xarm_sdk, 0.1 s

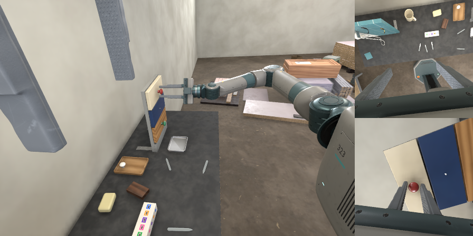R 707 -533 310, 100 -1 0, 0 46 -89, 37. L 561 199 625, 0 0 -100, 0 -100 0, 128. Base. Camera 448 355 691, 18 -84 -51, -98 -16 -8
right.set_servo_cartesian([707.0, -533.3, 309.7, -89.9, 27.5, -90.3])
right.set_gripper_position(245)
left.set_servo_cartesian([560.8, 199.5, 624.7, -180.0, 0.1, 0.1])
left.set_gripper_position(850)
base.move(0.0, 0.0, 0.0)

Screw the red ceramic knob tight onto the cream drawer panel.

right.set_servo_cartesian([706.2, -533.3, 309.5, -89.9, -7.5, -90.3])
left.set_servo_cartesian([560.7, 199.5, 624.8, -180.0, 0.0, 0.1])
